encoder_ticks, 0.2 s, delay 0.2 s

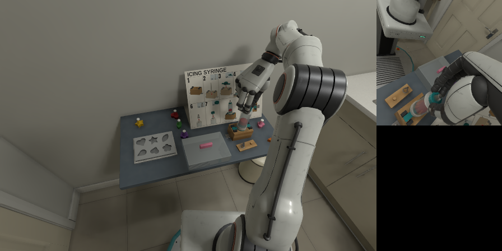R joints 16 36 66 -35 140 161, 578 -94 201, -1 -1 -100, -65 76 0, 22, tips 20 42 177, 33 85 178, 10 86 178, -14 61 80, -31 60 72. Torso joints 496. Base. Head 2 50. Camera 19 158 719, 65 2 -76, 3 -100 0
2229,2455,2804,1653,3646,3874,22,20,42,177,33,85,178,10,86,178,-14,61,80,-31,60,72,496,0,0,2048,2067,2611

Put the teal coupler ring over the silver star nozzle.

2239,2446,2820,1700,3610,3922,7,23,67,170,30,70,173,9,77,174,-15,61,79,-31,60,72,496,0,0,2048,2067,2611
